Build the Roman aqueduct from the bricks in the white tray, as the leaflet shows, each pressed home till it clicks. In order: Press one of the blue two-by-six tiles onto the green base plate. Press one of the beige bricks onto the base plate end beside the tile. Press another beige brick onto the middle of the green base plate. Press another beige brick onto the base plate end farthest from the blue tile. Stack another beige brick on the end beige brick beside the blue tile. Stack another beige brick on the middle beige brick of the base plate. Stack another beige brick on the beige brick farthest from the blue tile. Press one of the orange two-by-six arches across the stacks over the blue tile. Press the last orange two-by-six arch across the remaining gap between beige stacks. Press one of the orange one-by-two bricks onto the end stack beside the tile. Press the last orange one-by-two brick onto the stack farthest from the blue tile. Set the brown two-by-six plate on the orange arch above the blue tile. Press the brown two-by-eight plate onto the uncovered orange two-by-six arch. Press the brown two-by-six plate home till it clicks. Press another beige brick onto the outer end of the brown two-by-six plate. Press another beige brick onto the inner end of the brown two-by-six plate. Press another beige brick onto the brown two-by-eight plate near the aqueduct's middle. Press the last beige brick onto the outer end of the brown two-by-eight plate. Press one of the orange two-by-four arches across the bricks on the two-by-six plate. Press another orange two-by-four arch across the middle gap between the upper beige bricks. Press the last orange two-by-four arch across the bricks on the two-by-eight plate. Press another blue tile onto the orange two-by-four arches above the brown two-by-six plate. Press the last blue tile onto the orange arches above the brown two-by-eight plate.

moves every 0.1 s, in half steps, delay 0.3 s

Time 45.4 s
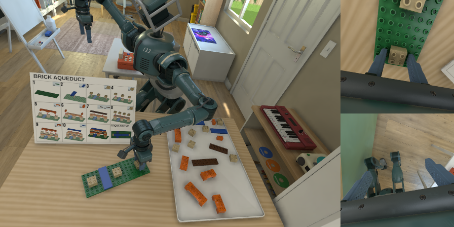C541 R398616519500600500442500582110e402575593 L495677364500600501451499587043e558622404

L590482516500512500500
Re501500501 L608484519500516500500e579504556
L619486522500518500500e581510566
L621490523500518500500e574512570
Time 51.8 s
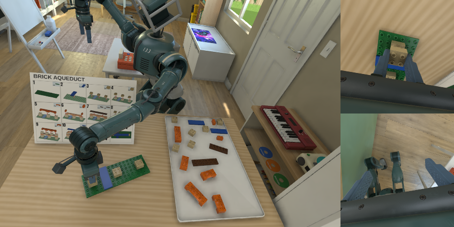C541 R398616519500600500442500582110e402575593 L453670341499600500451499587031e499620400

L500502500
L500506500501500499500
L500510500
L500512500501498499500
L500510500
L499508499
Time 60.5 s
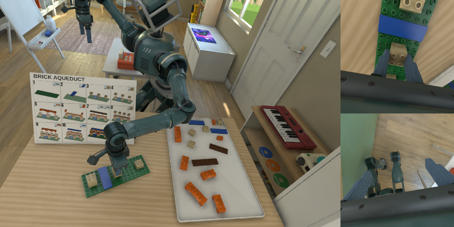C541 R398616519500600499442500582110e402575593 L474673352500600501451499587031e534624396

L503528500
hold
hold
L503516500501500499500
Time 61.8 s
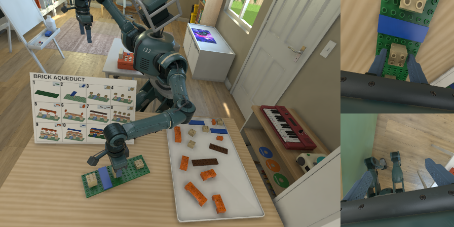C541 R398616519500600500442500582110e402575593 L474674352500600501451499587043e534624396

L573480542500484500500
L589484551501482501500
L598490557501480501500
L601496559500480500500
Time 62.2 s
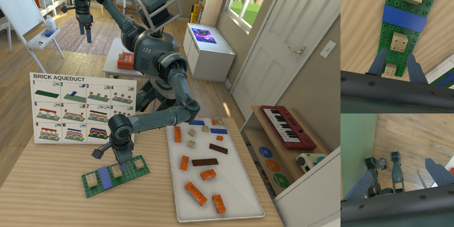C541 R398616519500600500442500582110e402575593 L479666355500600500447500585043e540622397

L601500559501480499500
L601504559501480499500
L601508559503480500500e590498574
L601510559503480500500e586506581
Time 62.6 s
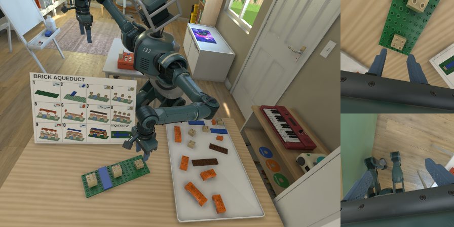C541 R398616519500600500442500582110e402575593 L502663368499600499434500575043e568621409

L601512559500478500500
L599516558500478500500
L601520559501480499500
L598522557503480500500e553506605
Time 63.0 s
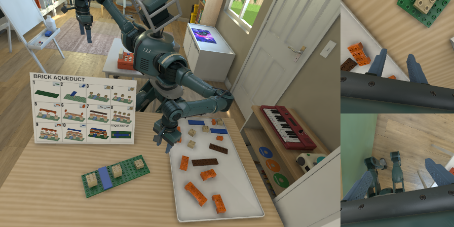C541 R398616519500600500442500582110e402575593 L521664379500600500425500566043e582621422

L591522553501482499500
L576522544500484500500
L555520532500488500500
L536516520501492499500
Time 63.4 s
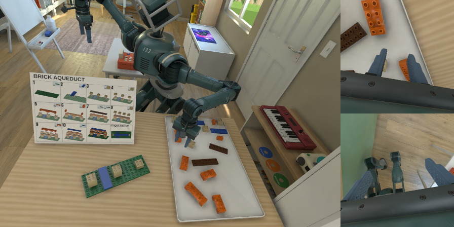C541 R398616519500600499442500582110e402574593 L543668391500600500415500553043e596620444

L517510511
hold
L500500500
hold
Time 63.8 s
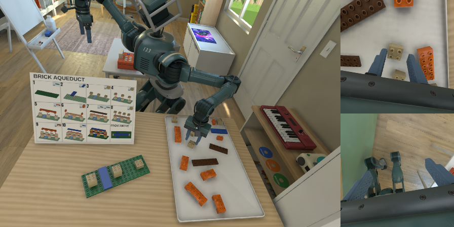C541 R398616519500600499442500582110e402574593 L556673399500600500411500545043e601620460

L499502499
L500520500e501512499
L501538499
L501534499
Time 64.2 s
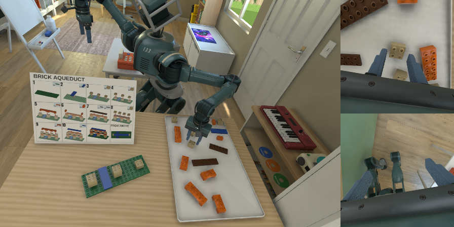C541 R398616519500600500442500582110e402574593 L556673399500600500411500545043e601620460

L500518500500500500460
L500506500500500500460
L500502500500500500460
L500500500500500500467
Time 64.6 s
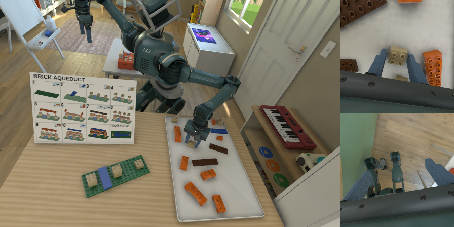C541 R398616519500600500442500582110e402575593 L556679399500600500411500545043e601622460

L500496500
L500470500
L497446497500502500500
L477448487499508501500e494498472
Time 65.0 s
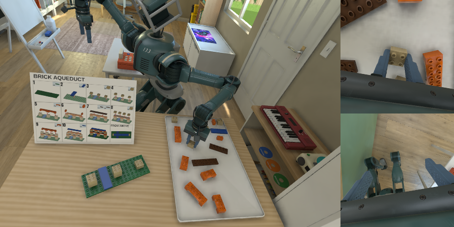C541 R398616519500600500442500582110e402575593 L556679399500600500411500545031e601622460

L454462473500514500500
L429470458500520500500
L412472450500524500500
L404476445500526500500e453500392
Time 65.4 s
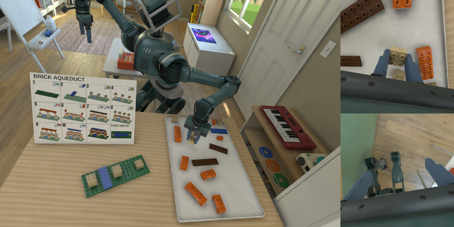C541 R398616519500600499442500582110e402575593 L553670397500600500413500548031e600621458

L404480442500526500500e443506394
L404486442499528501500e436506401
L401490442499528501500
L401496442499526501500
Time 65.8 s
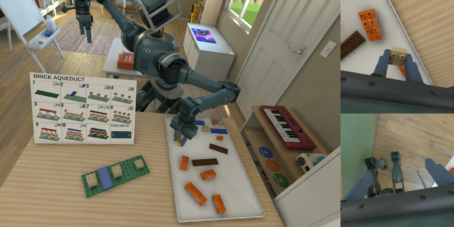C541 R398616519500600500442500582110e402575593 L532664385500600501424500565031e589620431

L402502443499526501500
L408506446499526501500
L415510450499522501500
L435514461500516500500
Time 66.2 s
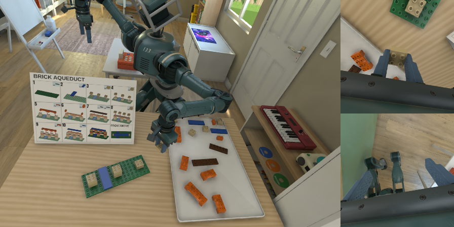C541 R398616519500600499442500582110e402574593 L510663373500600501439499579031e573620413

L458514474499512499500
L481510485497506500500
L494508495499502501500
hold
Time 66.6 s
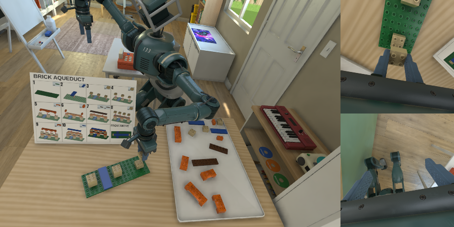C541 R398616519500600500442500582110e402574593 L495665364500600501450499587031e558621404

hold
hold
hold
L501510501
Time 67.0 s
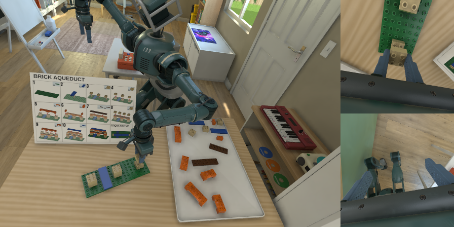C541 R398616519500600499442500582110e402574593 L495666364499600500451499587031e558621403

L501522501501500499500
L500526500
L499524499
L500518500
L500512500
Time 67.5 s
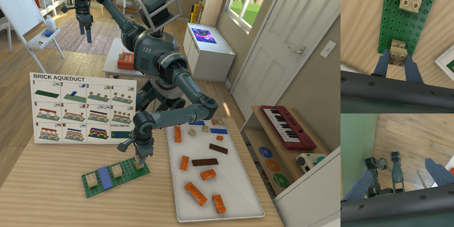C541 R398616519500600499442500582110e402574593 L495669364500600501451499587031e558622404

L500508500
L500506500
L501512501
L501518501501500499500
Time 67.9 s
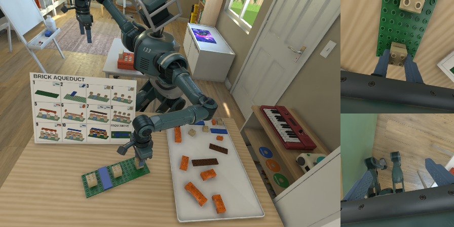C541 R398616519500600499442500582110e402574593 L495673364500600501451499587031e558622404

L503522500
L503526500
hold
hold
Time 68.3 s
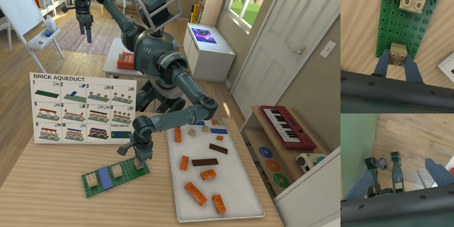C541 R398616519500600499442501582110e402574593 L495674364500600501451499587031e558622404

hold
L501512501
L500504500501500499512
L500502500
hold
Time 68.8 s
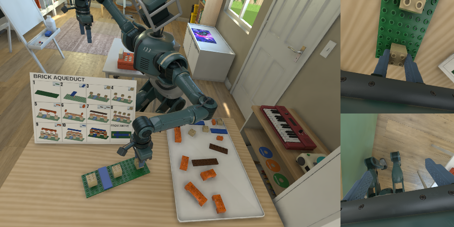C541 R398616519500600499442501582110e402574593 L495674364500600501451499587031e558622404

L500502500501500501500
hold
hold
L500494500
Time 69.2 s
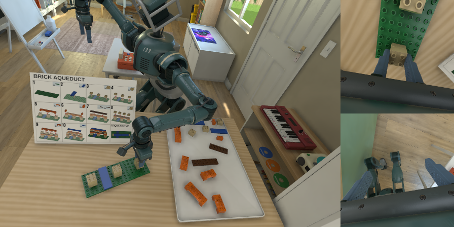C541 R398616519500600499442500582110e402574593 L495674364500600501451499587034e558622404

L500472500
L504452498500504500500
L524454489500516500500
L547468479500532500500
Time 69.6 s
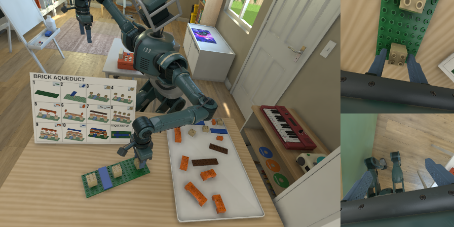C541 R398616519500600500442500582110e402574593 L495673364500600502451499587043e558622404

L574478468500546500500
L591482459499556499500
L601490455499562499500
L603500455500564500500
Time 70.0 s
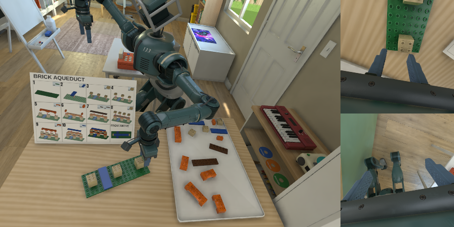C541 R398616519500600500442500582110e402574593 L502665361500600501467499594043e560621405

L603508455499564501500
L601514455499564501500
L601522455499564499500e514504508
L598526455499564499500e506506503
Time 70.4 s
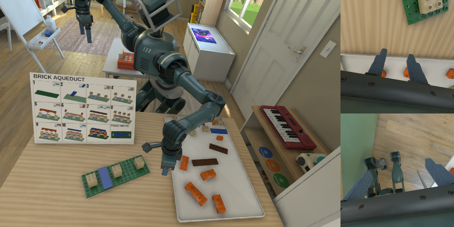C541 R398616519500600499442500582110e402574593 L523663351500600501511499599043e567620409

L588528459497558500500e501504499
L574528468499550501500
L552526477499538499500
L531520485499524499500
